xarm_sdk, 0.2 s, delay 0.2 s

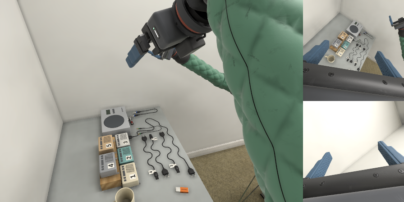R 678 -488 613, 77 35 53, -39 -38 84, 110. L 723 27 724, 36 -69 -63, -84 -54 12, 110. Camera 757 390 840, -6 -83 -55, -100 8 -1
right.set_servo_cartesian([677.8, -487.5, 613.3, 57.9, -9.0, 120.0])
right.set_gripper_position(850)
left.set_servo_cartesian([722.7, 27.2, 724.3, 169.3, -50.4, -49.1])
left.set_gripper_position(850)

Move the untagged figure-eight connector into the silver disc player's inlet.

right.set_servo_cartesian([740.1, -501.3, 505.4, 57.8, -43.8, 116.7])
left.set_servo_cartesian([722.4, 27.5, 724.1, 169.3, -50.5, -49.1])
